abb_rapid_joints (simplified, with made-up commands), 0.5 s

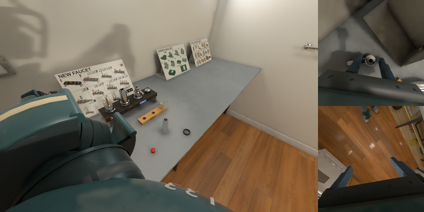R joints 138 55 -112 95 -62 106 -117, 418 -308 394, 0 1 -100, 42 91 1, 110. L joints 125 126 -107 39 -97 68 -48, -7 833 27, 27 22 -94, 62 -78 0, 48. Torso joints 454. Base. Head 47 40. Camera 87 62 531, 52 56 -64, 73 -68 0
T_ROB_R: MoveAbsJ [138.5,55.2,-112.1,94.8,-61.5,106.1,-116.7], v10, fine, tool0;
T_ROB_R: g_MoveTo 110.0;
T_ROB_L: MoveAbsJ [124.7,125.8,-107.1,38.7,-96.5,68.0,-47.8], v10, fine, tool0;
T_ROB_L: g_MoveTo 48.4;
Set_torso [453.9];
Set_base [0.0,0.0,0.0];
Set_head [47.2,40.1];

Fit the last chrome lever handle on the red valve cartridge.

T_ROB_L: g_MoveTo 32.4;
Set_base [0.3,-0.2,0.0];
Set_head [47.0,40.1];
